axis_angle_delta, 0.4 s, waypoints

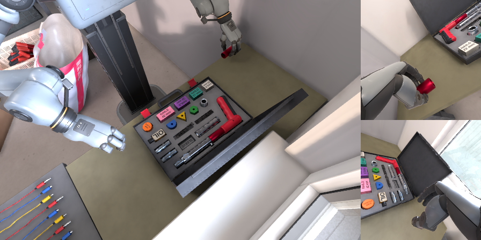R 481 -261 236, 0 0 -100, 84 54 0, 40, tips 17 18 124, 26 75 125, 6 75 124, -13 40 66. L 349 397 71, 0 0 -100, -100 -6 0, 26, tips 17 -26 123, 26 -69 125, 6 -68 125, -13 -41 58. Base. Camera 793 -200 758, -39 24 -89, 63 77 -7

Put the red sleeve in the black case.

right position: 0.0 0.0 -0.1; gripper: 4.0; thumb: 0.0 0.0 0.0; index: 0.0 0.0 0.0; middle: 0.0 0.0 0.0; ring: 0.0 0.0 0.0
left position: 4.5 -9.1 1.6; rotation: 0.01 0.09 1.00 0.8; gripper: 1.2; thumb: 0.1 -1.3 -0.4; index: -0.1 0.6 -0.2; middle: 0.0 0.8 -0.2; ring: 0.0 0.0 0.0
base: 0.0 0.0 0.0
